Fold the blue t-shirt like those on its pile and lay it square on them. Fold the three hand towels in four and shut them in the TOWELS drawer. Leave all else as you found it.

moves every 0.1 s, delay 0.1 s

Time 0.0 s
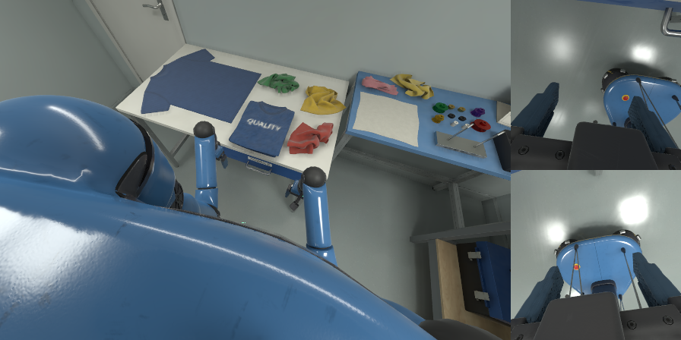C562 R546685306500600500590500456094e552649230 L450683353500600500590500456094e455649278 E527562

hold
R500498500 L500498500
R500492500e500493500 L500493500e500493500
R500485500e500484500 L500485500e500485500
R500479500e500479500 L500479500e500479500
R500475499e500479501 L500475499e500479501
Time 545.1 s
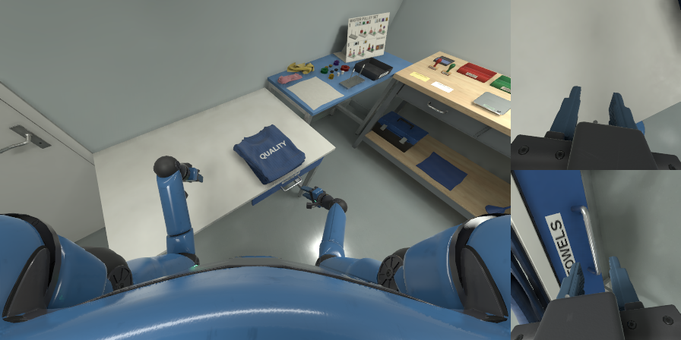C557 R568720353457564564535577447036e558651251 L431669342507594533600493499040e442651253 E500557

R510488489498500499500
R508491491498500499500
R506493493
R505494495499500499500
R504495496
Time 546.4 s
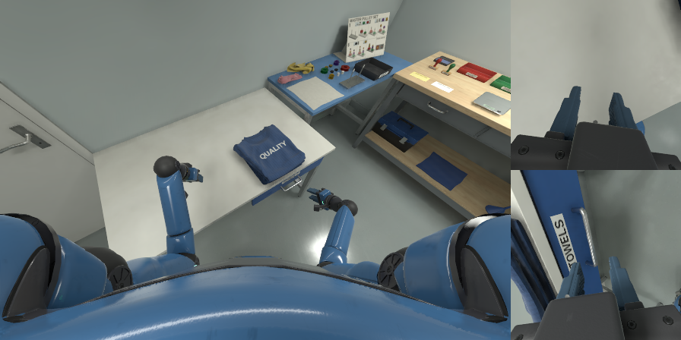C557 R573714347459567562537574444036e556652246 L431669342507594533600493499040e442651253 E500557

hold
hold
hold
hold
hold
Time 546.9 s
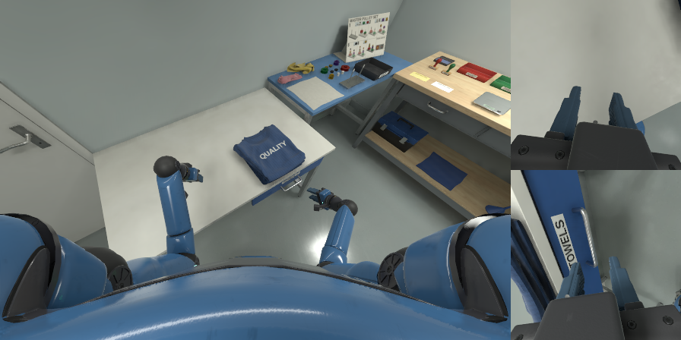C557 R573714347459567562537574444036e556652246 L431669342507594533600493499040e442651253 E500557

hold
hold
hold
hold
hold
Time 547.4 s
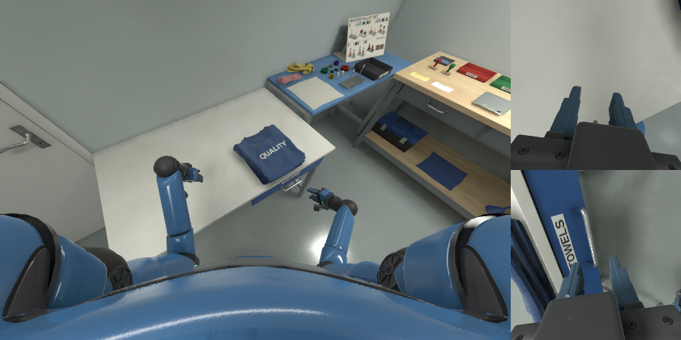C557 R573714347459567562537574444036e556652246 L431669342507594533600493499040e442651253 E500557

done
